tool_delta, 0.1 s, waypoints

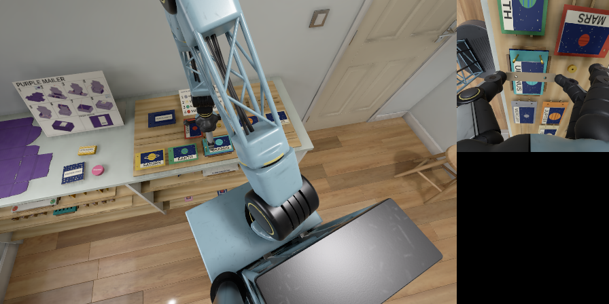R -96 834 558, 1 100 1, -20 -1 98, 97, tips 0 -65 176, 30 111 167, 0 55 178, -30 111 167. Camera 939, 0 87 49, 100 0 0

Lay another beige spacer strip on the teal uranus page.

R514491499500502500485t500503500i500500500m500494500r500500500
